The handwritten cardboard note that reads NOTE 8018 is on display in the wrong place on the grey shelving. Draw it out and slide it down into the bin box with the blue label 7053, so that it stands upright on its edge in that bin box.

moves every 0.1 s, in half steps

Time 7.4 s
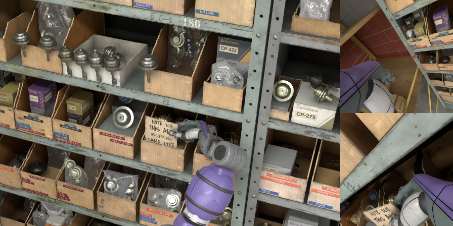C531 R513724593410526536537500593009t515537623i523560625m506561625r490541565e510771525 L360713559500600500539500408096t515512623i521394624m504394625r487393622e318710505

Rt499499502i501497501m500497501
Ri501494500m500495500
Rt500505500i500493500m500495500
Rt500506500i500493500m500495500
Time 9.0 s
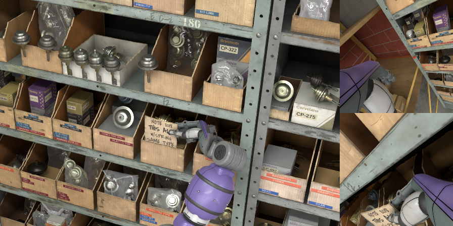C531 R513724593410526536538500593000t517540625i528551626m505553624r490541558e510771525 L360713559500600500539500408096t515512623i521394624m504394625r487393622e318710505

R506490499504500505500
R508486496507500507500t501532484i491484493m499488494r500501499
R510482492510500510500
R512478489514498512500
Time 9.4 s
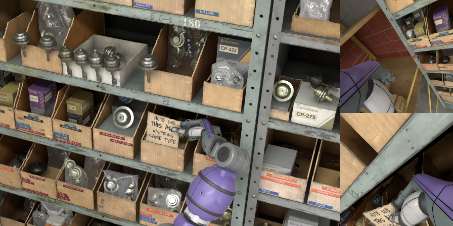C531 R515720592409518537538497593000t514541624i519553626m504553625r490542557e509771526 L360713559500600500539500408096t515512623i521394624m504394625r487393622e318710505

R513476485515498513500i498481491r500501499
R511476484516498511500
R513478482519498511500
R512478479522500513500
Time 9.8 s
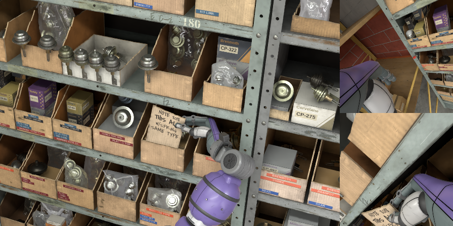C531 R518715588407504538537488592000t516540625i527551626m504552624r490543556e510772525 L360713559500600500539500408096t515512623i521394624m504394625r487393622e318710505

R511482478521500515500t502532484i492483492
R508486479523498516500
R505488479526498516500
R502492480527498514500
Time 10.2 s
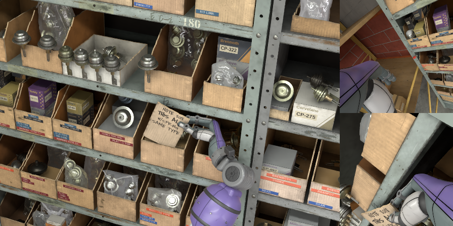C531 R519711583408487536538476589000t516540624i526552626m504552625r490543556e511779519 L360713559500600500539500408096t515512623i521394624m504394625r487393622e318710505

R501496478525498513500
R501494478523496509500
R499492480521496505500
R499490484517496504500
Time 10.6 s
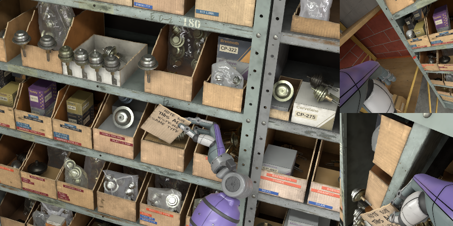C531 R519709578408476531538463585000t515540624i526552626m504553625r490543556e510785517 L360713559500600500539500408096t515512623i521394624m504394625r487393622e318710505

R499486487510498502500
R500484486
R497486483497500500500
R495488482490500503500
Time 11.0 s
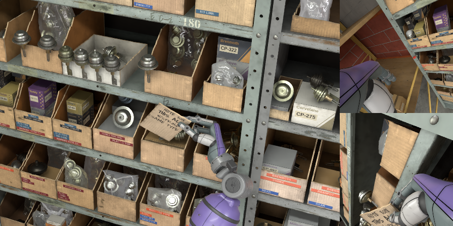C531 R519706575408474530538463585000t515540624i526552626m504553625r490543556e510785517 L360713559500600500539500408096t515512623i521394624m504394625r487393622e318710505

R495488482488502504500t502532484i493482491
R497490480487502505500
R494490481487502505500
R486492485490502503500
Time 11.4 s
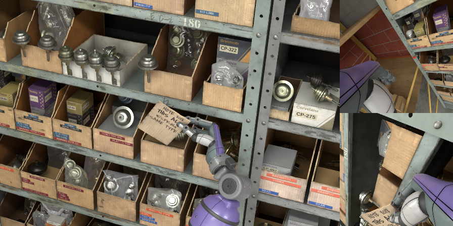C531 R518703571410474534541473587000t515540624i524552626m504553625r490543556e511784514 L360713559500600500539500408096t515512623i521394624m504394625r487393622e318710505

R475498494
R457502506501502496500
R438502515503502495500e496524495
R423502522505502493500
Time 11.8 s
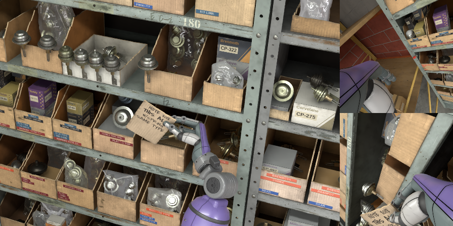C531 R507704573409476535541471586000t514540624i524552626m504553625r490543556e511788511 L360713559500600500539500408096t515512623i521394624m504394625r487393622e318710505

R413500527506502492500
R409502529506504492500
R407502532505504493500
R408502533505502493500
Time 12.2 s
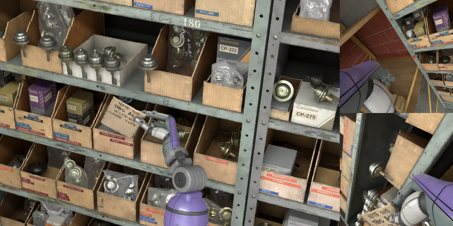C531 R487704580409480537542465584000t514540624i524552626m504553625r490543556e510791509 L360713559500600500539500408096t515512623i521394624m504394625r487393622e318710505

R410502534506502492500
R409502536506504492500
R409502536506504495500
R408502538506504495500e502472511
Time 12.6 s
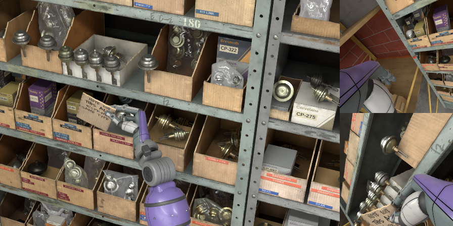C531 R466705588409483538542459581000t514540624i524552626m504553625r490543556e511787509 L360713559500600500539500408096t515512623i521394624m504394625r487393622e318710505

R412502538505504493500e503464524
R418502540505504493500
R429502535505504493500
R446500528505502496500
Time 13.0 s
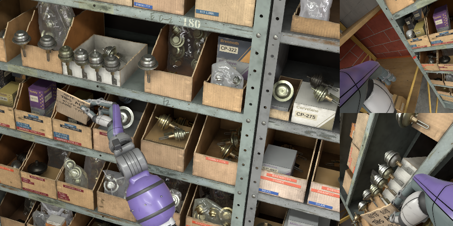C531 R449705596409486540542454579000t514540624i524552626m504553625r490543556e511780515 L360713559500600500539500408096t515512623i521394624m504394625r487393622e318710505

R464500524504502498500
R482502515
R495500507
hold
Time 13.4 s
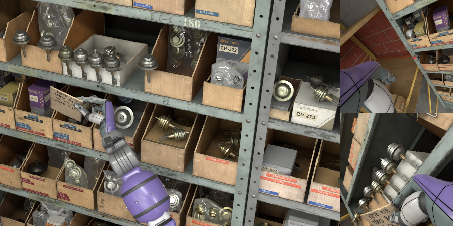C531 R446705598410486540542453578000t514540624i524552626m504553625r490543556e511777519 L360713559500600500539500408096t515512623i521394624m504394625r487393622e318710505

hold
R503504510501502498500
R505508521502504497500
R506510523503504495500
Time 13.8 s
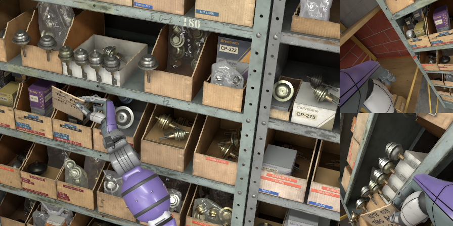C531 R446706601410487542542451576000t514540624i524552626m504553625r490543556e511777519 L360713559500600500539500408096t515512623i521394624m504394625r487393622e318710505

R506512523502504497500t502532484i494481490m501487492
R504510522502504497500
R503510520502506497500
R506510516
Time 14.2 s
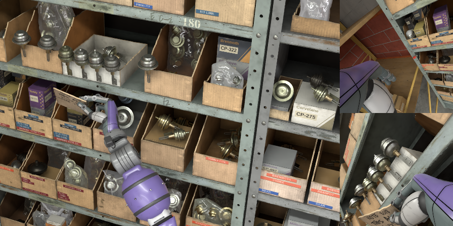C531 R447709606411489545544449574000t514540624i525551625m504554625r490543556e511777520 L360713559500600500539500408096t515512623i521394624m504394625r487393622e318710505

R505510513502504501500
R505512511499504502500
R503510510495502504500
R504508508491502506500
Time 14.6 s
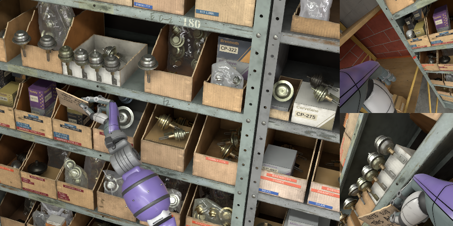C531 R448711608412488547546452574000t514540624i525551625m504554625r490543556e511777520 L360713559500600500539500408096t515512623i521394624m504394625r487393622e318710505

R503508507488500506500
R500504503485498507500
R500502503483498507500
R501500506481498506500
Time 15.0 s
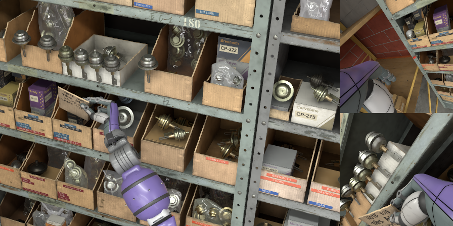C531 R449712609413489547548463580000t514540624i525551625m504554625r490543556e511777521 L360713559500600500539500408096t515512623i521394624m504394625r487393622e318710505

R500500507478496504500i493481491
R500500507477496501500
R498502510476496500500
R497506515475496497500
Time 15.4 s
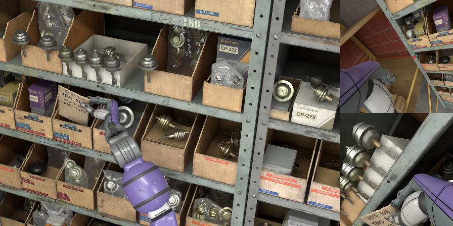C531 R448713611411496546545478586000t514540624i524551626m504554625r490543556e510775524 L360713559500600500539500408096t515512623i521394624m504394625r487393622e318710505

R495510518475496494500
R495514521474498492500
R494518523478498489500
R491522523482498487500
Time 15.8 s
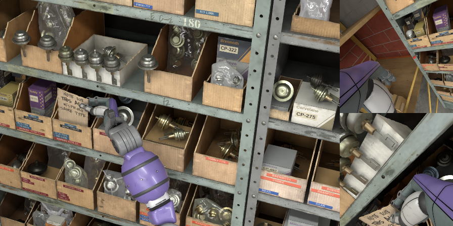C531 R447717616410510543542491590000t514540624i524551626m504554625r490543556e508772531 L360713559500600500539500408096t515512623i521394624m504394625r487393622e318710505

R491524520486500485500
R489524516490500483500
R490522515491502484500
R490520510494502488500
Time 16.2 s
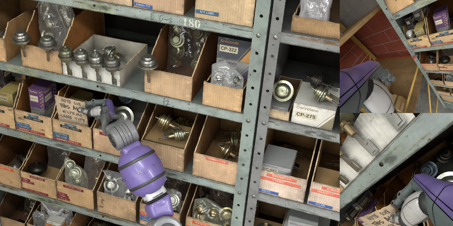C531 R445722619413524542542494591000t514540624i524551626m504554625r490543556e506770536 L360713559500600500539500408096t515512623i521394624m504394625r487393622e318710505

R493516507494500491500
R495508504
R499502502498500499500
hold
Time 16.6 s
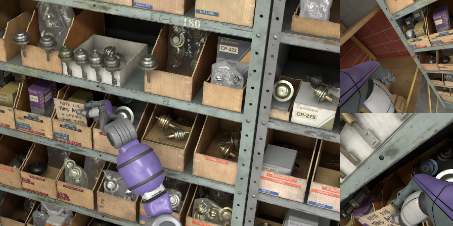C531 R444724620413528541542495591000t514540624i524551626m504554625r490543556e505769537 L360713559500600500539500408096t515512623i521394624m504394625r487393622e318710505

hold
hold
Rt504532484i494480490m501485492
hold
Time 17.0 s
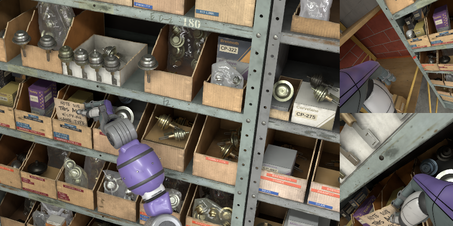C531 R444724620413528541542494591000t513540624i523551626m502553625r490543556e505769537 L360713559500600500539500408096t515512623i521394624m504394625r487393622e318710505

Rm502484491
Ri495481490m504483489
Rt503523490i497486494m504484491
Rt500507498i499496499m499496498
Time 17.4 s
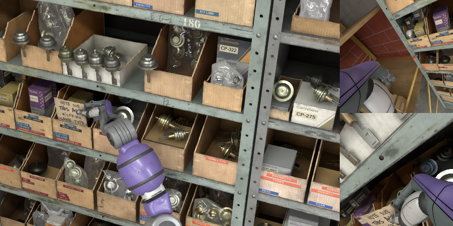C531 R444724620413527541542494591000t514539625i524551626m503553624r490543556e506769537 L360713559500600500539500408096t515512623i521394624m504394625r487393622e318710505

Rt499500500i499501500m497500500
Rt499500500i499502500m498502501
Rt500499499i500505501m499503500
Rt500499499i500505501m499503500
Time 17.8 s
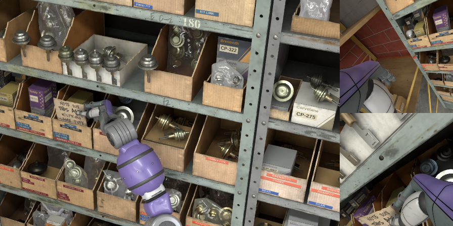C531 R444724620413528541542494591003t513536625i523552626m501555625r490543556e506769537 L360713559500600500539500408096t515512623i521394624m504394625r487393622e318710505

Rt501496499i501511500m500507500r500499503
Ri501512499m501506500r500497506
Rt501497500i501511500m503503500r500497507
Rt501499500i500503499m504500500r500499506
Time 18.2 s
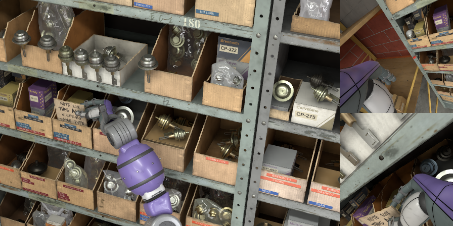C531 R444724620413528541542494591015t514532624i524564626m503561625r490540562e506769537 L360713559500600500539500408096t515512623i521394624m504394625r487393622e318710505

Rt501497500i500502499m503503500r500500504
R505498496t501494500i500504499m502506500
R512496494r500500502
R521492491m501503500r500500501
